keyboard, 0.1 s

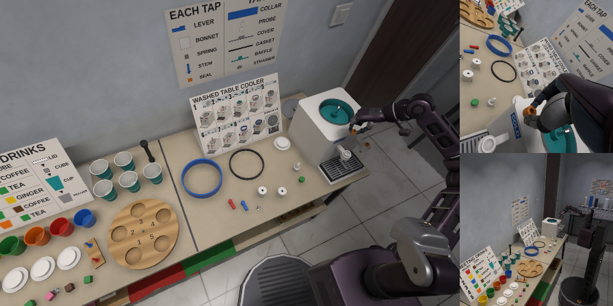R 466 684 533, -10 99 4, -91 -11 40, 6, tips 13 25 104, 14 49 105, 6 37 53, -8 36 47, -19 35 42. Base. Camera 988, 2 85 53, 100 -2 0

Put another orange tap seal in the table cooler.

> x6 B 0 -3 -0.4
